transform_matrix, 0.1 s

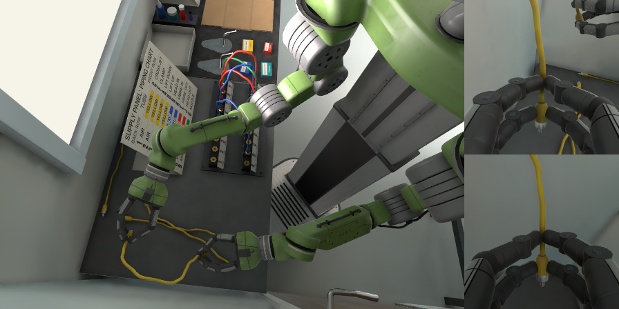R 660 -95 1053, 79 53 -31, 61 -71 35, 0, tips 18 -6 147, 18 8 147, -18 11 145, -18 -11 145. L 530 40 984, 86 -43 -27, -42 -90 11, 0, tips 18 8 147, 18 -6 147, -18 -11 145, -18 11 145. Base. Camera 511 101 1776, -23 -31 -92, -84 54 3
right matrix: 0.037 0.614 0.788 0.660 0.467 -0.708 0.530 -0.095 0.884 0.349 -0.313 1.053; gripper: 0.000; thumb: 0.018 -0.006 0.147; index: 0.018 0.008 0.147; middle: -0.018 0.011 0.145; ring: -0.018 -0.011 0.145
left matrix: 0.291 -0.416 0.862 0.530 -0.019 -0.903 -0.430 0.040 0.957 0.109 -0.270 0.984; gripper: 0.000; thumb: 0.018 0.008 0.147; index: 0.018 -0.006 0.147; middle: -0.018 -0.011 0.145; ring: -0.018 0.011 0.145
base: 0.000 0.000 0.000

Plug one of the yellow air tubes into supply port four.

right matrix: -0.019 0.497 0.868 0.640 0.377 -0.800 0.467 -0.091 0.926 0.336 -0.172 1.065; thumb: 0.018 0.031 0.121; index: 0.018 -0.040 0.106; middle: -0.018 -0.033 0.111; ring: -0.018 0.033 0.112
left matrix: 0.216 -0.418 0.883 0.535 0.037 -0.900 -0.435 0.037 0.976 0.127 -0.179 0.998; thumb: 0.019 -0.028 0.122; index: 0.018 0.041 0.106; middle: -0.018 0.032 0.112; ring: -0.018 -0.032 0.112
